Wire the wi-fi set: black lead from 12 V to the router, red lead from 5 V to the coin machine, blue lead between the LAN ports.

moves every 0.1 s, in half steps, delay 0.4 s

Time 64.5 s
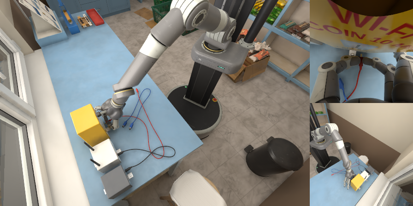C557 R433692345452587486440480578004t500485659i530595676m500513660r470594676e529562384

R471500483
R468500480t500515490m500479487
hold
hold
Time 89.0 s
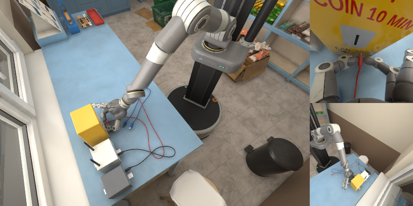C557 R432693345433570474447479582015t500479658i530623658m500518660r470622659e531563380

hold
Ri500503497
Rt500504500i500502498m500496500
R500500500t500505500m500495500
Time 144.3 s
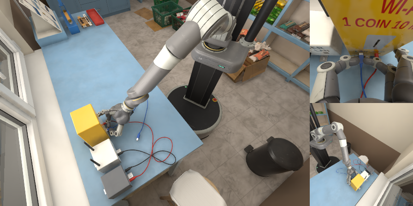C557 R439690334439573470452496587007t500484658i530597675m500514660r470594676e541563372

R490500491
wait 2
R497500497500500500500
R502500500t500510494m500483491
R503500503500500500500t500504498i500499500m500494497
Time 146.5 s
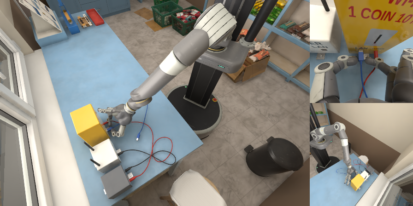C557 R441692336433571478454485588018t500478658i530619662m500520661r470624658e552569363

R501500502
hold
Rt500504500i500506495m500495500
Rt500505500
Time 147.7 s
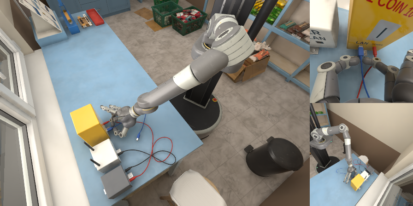C557 R443693337428568486458473586005t500484657i530624658m500511659r470624657e563577355

R491500496t500501500i500492505r500492506
R491500496i500492505m500499500r500492505
Rt500500501i500496502m500500501r500496502
R491498496i500501500r500501499
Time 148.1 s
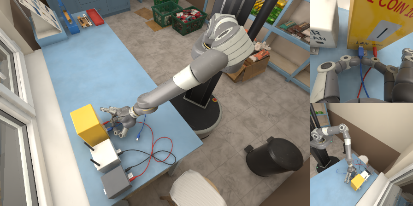C557 R443693337428568486457473586001t500485657i530614665m500509658r470615665e563577355

Ri500504497r500504497
Ri500506496r500506496
Ri500505496m500500501r500505496
Ri500506496r500505496
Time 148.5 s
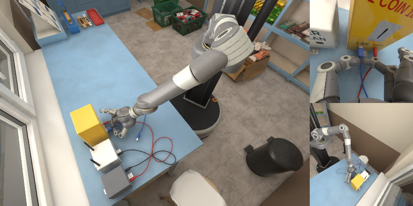C557 R443693337428568486457473586001t500485656i530608669m500510659r470608669e562577355

R487500495i500505497r500505497
R483500492i500504497m500501501r500504497
R481498492t500499502i500503498r500503498
R479498491i500503498m500499500r500501499
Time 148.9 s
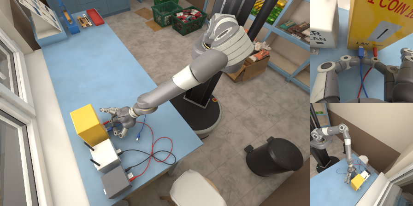C557 R443693337428568486457473586001t500485656i530614665m500510659r470614665e562577355

R481500492t500500501i500503497r500499501
R479500491i500501499m500497499r500495503
R478500489t500500502i500495504r500493505
R476498488t500501502i500492506m500495499r500492506
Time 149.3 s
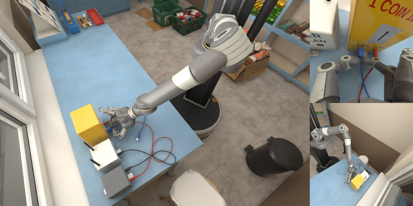C557 R441693336428568486457473586002t500486655i530618663m500511659r470619662e561577355

R476498486t500503501m500492497r500492505
R498500500i500492505m500491497r500492505
Ri500492505r500492505
Ri500492505r500492505
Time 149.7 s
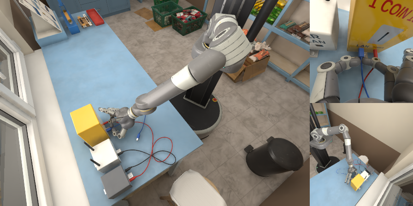C557 R441693336428569486457472586002t500486654i530616664m500511658r470613666e561578356

R494502499t500504499i500492505r500492504
Ri500492504
hold
R494500499t500502500i500495502m500495497r500496501
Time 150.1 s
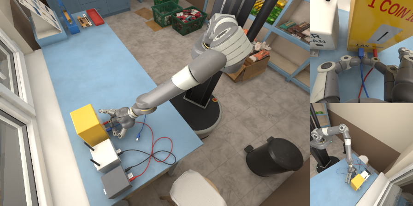C557 R441693336428568486457473586001t500486656i530606671m500510659r470603673e562577355

Rt500501501m500497499r500499500
R496502499i500503499m500498499r500504498
Rt500500501i500508496r500510495
R498502501i500511494m500499499r500513494
Ri500512493m500499500r500513493
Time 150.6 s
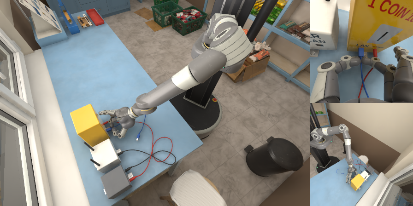C557 R441693336428568486457473586001t500486656i530597675m500510659r470595676e562577355

Ri500511493r500511493
Rt500499502i500509494r500508494
Ri500507495m500499500r500507495
R500500500i500505496r500506496
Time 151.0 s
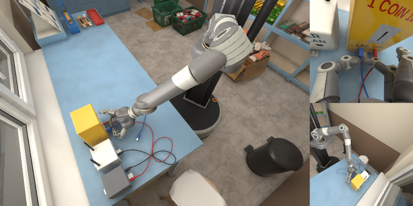C557 R441693336428568486457473586001t500486656i530608670m500510660r470609669e562577355

Ri500504497r500504497
Rt500500501i500503497r500502498
Rr500502498
R500500500i500502498
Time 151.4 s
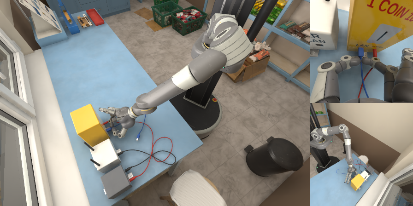C557 R442693336428568486457473586002t500485657i530618663m500511660r470618662e562577355

hold
hold
hold
Ri500505496r500505496
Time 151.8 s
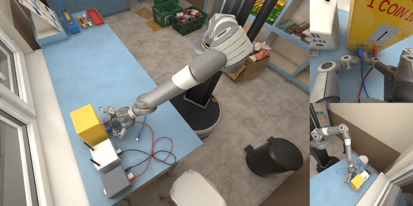C557 R442693336428568486457473586002t500486657i530617664m500511660r470618663e562577355

Rt500498500m500501499
Rt500496501i500505496m500505500r500505496
Rt500494501i500503497m500507500r500504496
hold
Rt500495501i500502498
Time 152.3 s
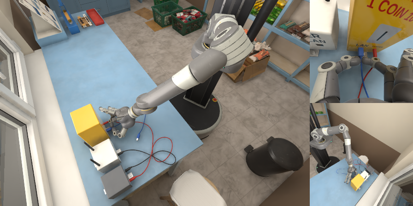C557 R442692336428568486458473586002t500486657i530621661m500511660r470620662e562577355

Rt500496501
Rt500499500
hold
hold
